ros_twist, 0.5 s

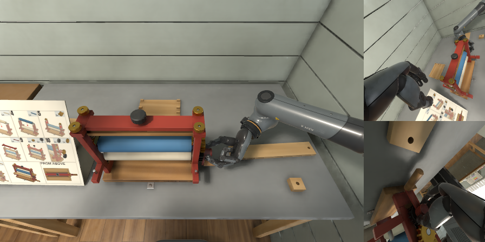R 406 -90 110, -7 100 -5, -84 -8 -53, 20, tips 17 26 123, 25 66 125, 6 58 124, -14 43 57. L 375 350 448, 1 0 -100, -82 57 -1, 37, tips 17 -20 124, 26 -74 125, 6 -74 125, -13 -40 67. Base. Head 0 50. Camera 126 0 611, 64 0 -77, 0 -100 0

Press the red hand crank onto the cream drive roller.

right_twist: {linear: {x: 0.000, y: 0.000, z: 0.000}, angular: {x: 0.00, y: 0.00, z: 0.00}}
right_gripper: {position: 0.049}
right_thumb: {thumb_x: 0.000, thumb_y: -0.023, thumb_z: 0.000}
right_index: {index_x: 0.003, index_y: 0.028, index_z: 0.000}
right_middle: {middle_x: 0.000, middle_y: 0.051, middle_z: 0.001}
right_ring: {ring_x: 0.000, ring_y: -0.005, ring_z: 0.013}
left_twist: {linear: {x: 0.000, y: 0.000, z: 0.000}, angular: {x: 0.00, y: 0.00, z: 0.00}}
left_gripper: {position: 0.037}
left_thumb: {thumb_x: 0.000, thumb_y: 0.000, thumb_z: 0.000}
left_index: {index_x: 0.000, index_y: 0.000, index_z: 0.000}
left_middle: {middle_x: 0.000, middle_y: 0.000, middle_z: 0.000}
left_ring: {ring_x: 0.000, ring_y: 0.000, ring_z: 0.000}
cmd_vel: {linear: {x: 0.000, y: 0.000}, angular: {z: -0.002}}
head: {pan: 0.00, tilt: 0.00}
